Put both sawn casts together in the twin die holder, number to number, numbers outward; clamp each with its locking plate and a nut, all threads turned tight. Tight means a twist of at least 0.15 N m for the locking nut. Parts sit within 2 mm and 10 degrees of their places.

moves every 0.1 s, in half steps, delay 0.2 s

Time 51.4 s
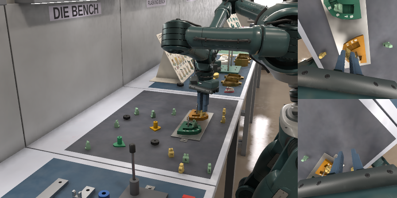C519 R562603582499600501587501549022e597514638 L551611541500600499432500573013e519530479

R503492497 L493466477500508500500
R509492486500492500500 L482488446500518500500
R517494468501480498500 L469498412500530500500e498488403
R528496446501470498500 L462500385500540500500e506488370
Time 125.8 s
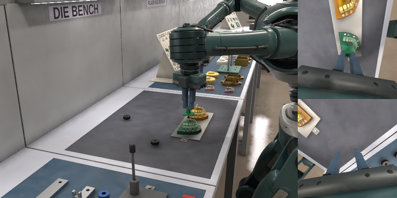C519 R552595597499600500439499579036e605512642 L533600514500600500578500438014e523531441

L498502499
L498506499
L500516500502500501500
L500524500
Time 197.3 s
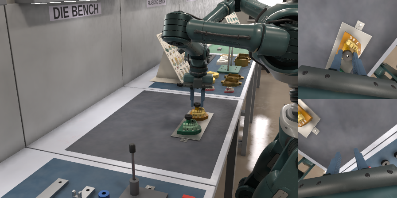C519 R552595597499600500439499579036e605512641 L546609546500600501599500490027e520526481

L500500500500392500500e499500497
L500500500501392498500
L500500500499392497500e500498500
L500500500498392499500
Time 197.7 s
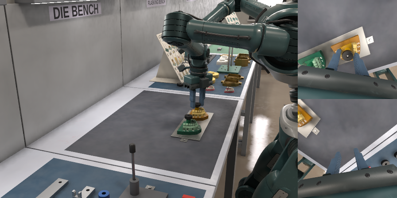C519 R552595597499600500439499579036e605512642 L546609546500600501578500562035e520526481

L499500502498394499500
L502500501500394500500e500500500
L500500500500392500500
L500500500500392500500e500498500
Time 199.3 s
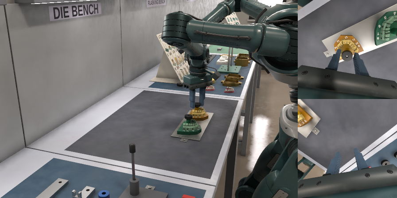C519 R552595597499600500439499579036e605512642 L546609546501600501420501440035e520526481

L500500500501392498500
L500500500499392497500
L500500500499392497500e500500500
L500500500500406500500
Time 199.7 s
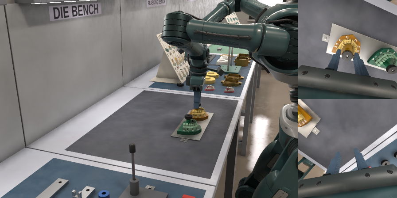C519 R552595597499600500439499579036e605512642 L546609546500600502484502401035e520526481

L500500500499478502500
L500502500500558500482
L500500500500600500500e500498500
L500500500502608501500
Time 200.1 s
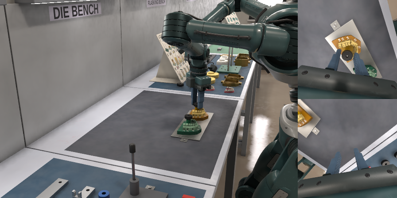C519 R552595597499600500439499579036e605512641 L546609546500600502541501409035e520526481

L500500500501608503500
L500500500500608500500e500498500
L500500500500608500500
L500500500500608500500
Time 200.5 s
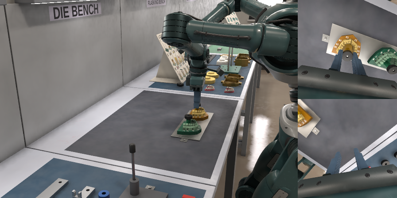C519 R552595597499600500439499579036e605512642 L546610546500600502465502406025e520526481

L501500498501608503500e500500500
L501500498501608503500
L501500498501608503500e501494503
L501500498499608502500
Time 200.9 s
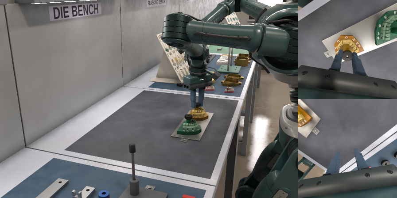C519 R552595597499600500439499579036e605512642 L546610546501600501414502449025e520526481

L501500498499608502500
L501500498501608503500e501498503
L499500497501608503500
L498500499501608503500
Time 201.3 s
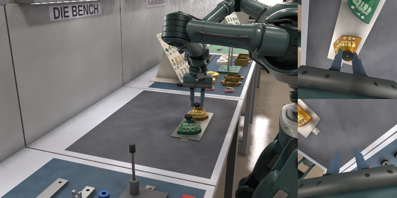C519 R552595597499600500439499579036e605512642 L546610546501600501406501534025e520526481

L498500499501608503500e500496500
L498500499501608503500
L498500499502606501500
L498500499502608501500e499498496
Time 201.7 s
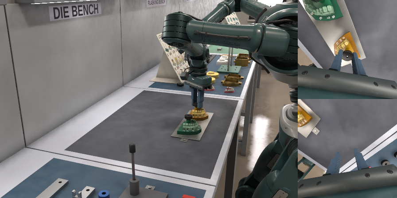C519 R552595597499600500439499579036e605512641 L546610546501600500448500586025e520526482

L498500499502608501500
L500500500500482500500
hold
hold
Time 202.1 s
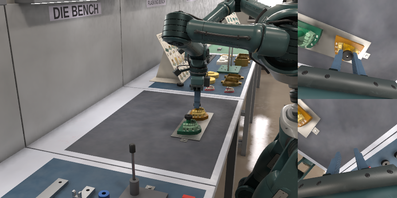C519 R552595597499600500439499579036e605512641 L546610546501600500530500595025e520526482

hold
hold
L500500500500506500500
L500500500500512500500
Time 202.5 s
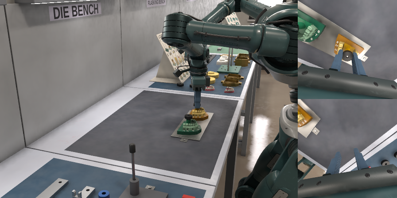C519 R552595597499600500439499579036e605512642 L546610546501600500505500600025e520526482

L500500500500512500500
hold
hold
L500500500500504500511
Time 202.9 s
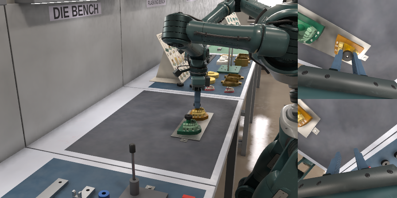C519 R552595597499600500439499579036e605512642 L546610546501600500509500600025e520526482

hold
hold
hold
hold
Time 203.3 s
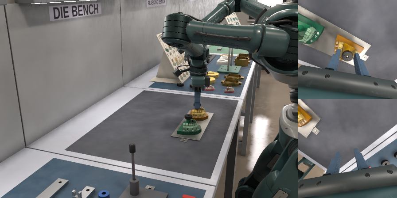C519 R552595597499600500439499579036e605512642 L546610546501600500510500599036e520527482

hold
L500498500
L500486500
L500468500
L499442496
L494424487500496500514e504452476
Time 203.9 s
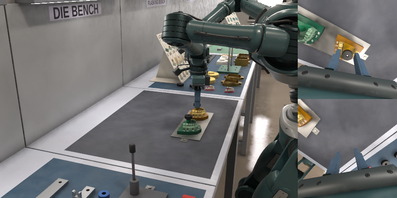C519 R552595597499600500439499579036e605512642 L546608546501600500511500599036e520526481

L479432466500486500500
L463456440500476500500
L445480411500468500500
L434494392498460499500e506494376
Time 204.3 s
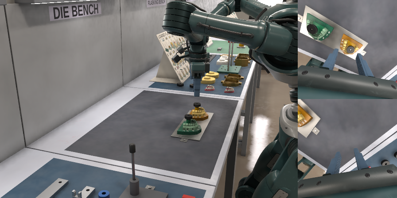C519 R552595597499600500439499579036e605512642 L543594541500600500504500600050e520518475

L431500383498456499500e517500369
L431500383500456500500e530506369
L431502383500456500500e539514372
L431502383498458499500e546518383
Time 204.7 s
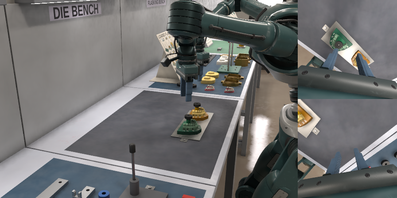C519 R552595597499600500439499579036e605512642 L530593518501600501476500597050e522516450

L429506382497458501500e552516397
L428510384497456501500
L433512390497458501500
L438514398497462501500
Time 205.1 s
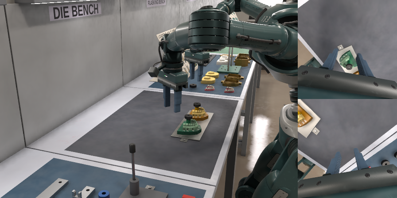C519 R552595597499600500439499579036e605512642 L516594493500600500447500585050e532520425

L454512422498472499500
L469508452500482500500
L486502479
hold
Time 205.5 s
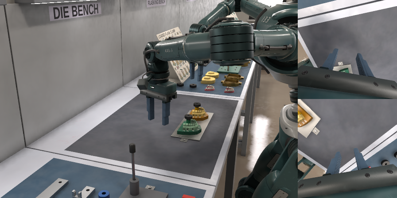C519 R552595597499600500439499579036e605512642 L505596474501600500428501569050e542525412

hold
hold
hold
hold
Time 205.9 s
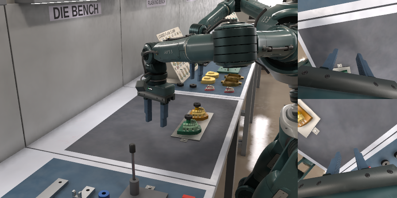C519 R552595597499600500439499579036e605512642 L504596472501600500427500568050e543526411

hold
hold
hold
hold
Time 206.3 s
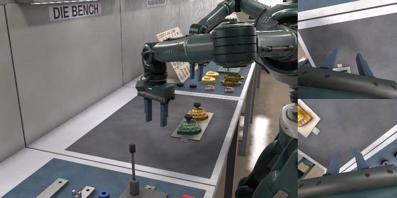C519 R552595597499600500439499579036e605512641 L504596472500600500427500568050e543526411

hold
hold
hold
hold
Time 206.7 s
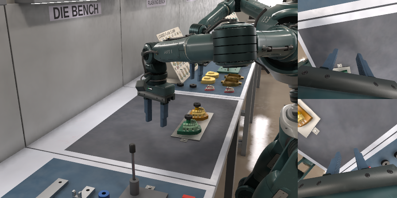C519 R552595597499600500439499579036e605512641 L504596472500600500427500568050e543526411

done
